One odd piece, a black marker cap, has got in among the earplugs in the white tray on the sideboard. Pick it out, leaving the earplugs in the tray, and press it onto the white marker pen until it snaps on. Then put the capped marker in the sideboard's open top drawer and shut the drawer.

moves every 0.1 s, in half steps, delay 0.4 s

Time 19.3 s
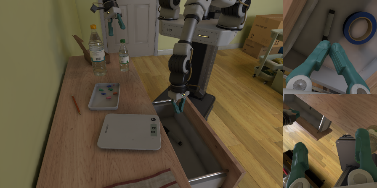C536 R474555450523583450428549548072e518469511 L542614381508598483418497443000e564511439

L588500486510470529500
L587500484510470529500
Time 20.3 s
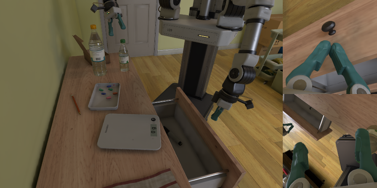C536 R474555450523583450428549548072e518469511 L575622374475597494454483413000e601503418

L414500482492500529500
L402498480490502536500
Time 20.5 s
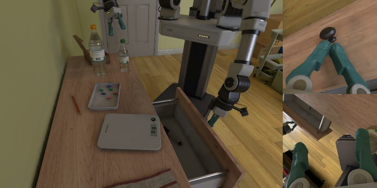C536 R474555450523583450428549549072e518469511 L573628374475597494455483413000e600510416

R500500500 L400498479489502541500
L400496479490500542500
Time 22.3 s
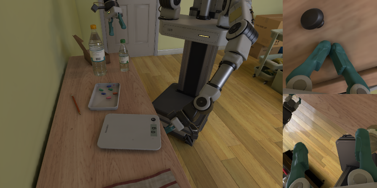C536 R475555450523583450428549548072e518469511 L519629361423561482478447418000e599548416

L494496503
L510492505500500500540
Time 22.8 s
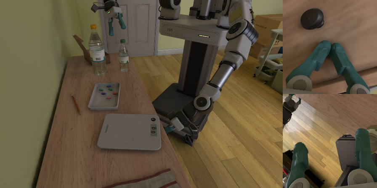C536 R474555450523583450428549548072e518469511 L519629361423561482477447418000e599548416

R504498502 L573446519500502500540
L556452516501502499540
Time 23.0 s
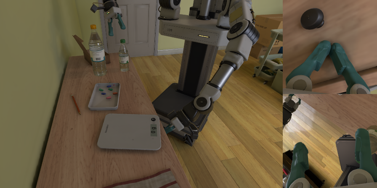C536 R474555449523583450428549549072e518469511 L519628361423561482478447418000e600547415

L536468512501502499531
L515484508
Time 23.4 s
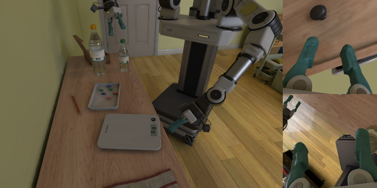C536 R474555450523583450428549548072e518469511 L532620364423561481478447418042e617536411

hold
hold
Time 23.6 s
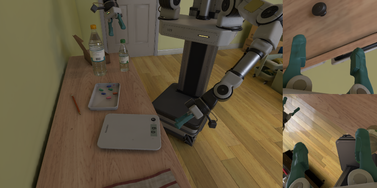C536 R474555450523583450428549548072e518469511 L536617365423561481477447418072e621532411

hold
L500498503
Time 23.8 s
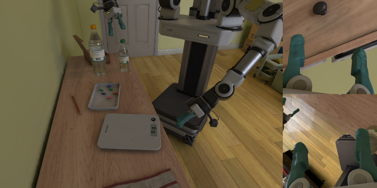C536 R474555450523583450428549548072e518469511 L536616365423562482477447418072e622532411

hold
hold
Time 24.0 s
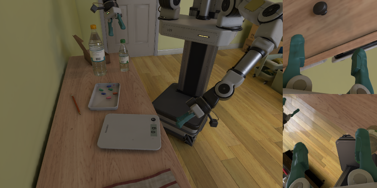C536 R474555450523583450428549548072e518469511 L536616365423562482477447418072e621532411

R501498501
hold
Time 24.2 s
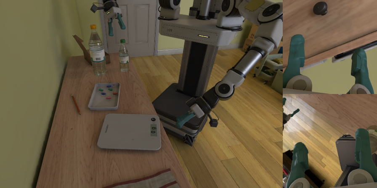C536 R474555450523583450428549548072e518469511 L536616365423562482477447418072e621532411

hold
hold
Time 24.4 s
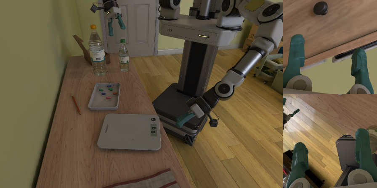C536 R474555450523583450428549548072e518469511 L536616365423562482477447418072e621532411

hold
hold
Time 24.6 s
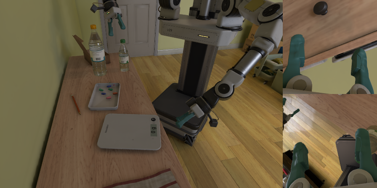C536 R474555450523583450428549548072e518469511 L536616365423562482477447418072e621532411

done
